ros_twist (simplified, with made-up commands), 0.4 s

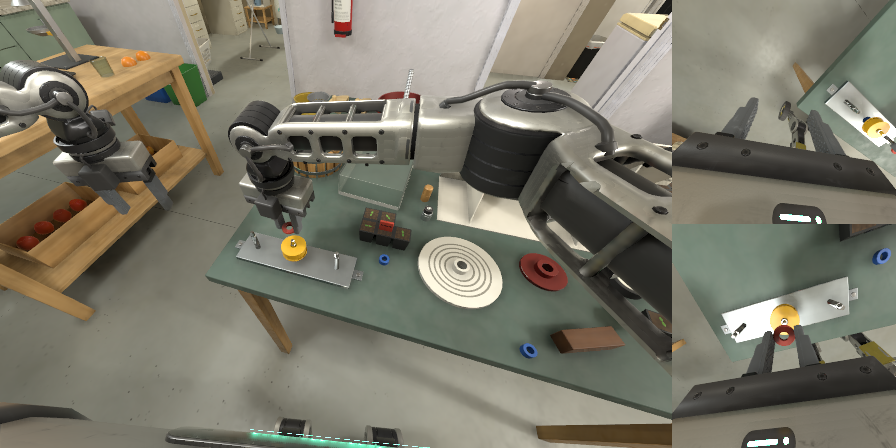R 423 125 134, 8 -2 -100, -25 -97 0, 28. L 419 400 172, 0 0 -100, 22 -98 0, 70. Base. Camera 116 6 515, 64 5 -77, 8 -100 0

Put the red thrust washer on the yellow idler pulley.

right_twist: {linear: {x: -0.001, y: -0.002, z: -0.088}, angular: {x: 0.00, y: 0.00, z: 0.00}}
right_gripper: {position: 0.000}
left_twist: {linear: {x: 0.000, y: 0.000, z: 0.000}, angular: {x: 0.00, y: 0.00, z: 0.00}}
left_gripper: {position: 0.070}
cmd_vel: {linear: {x: 0.000, y: 0.000}, angular: {z: 0.000}}
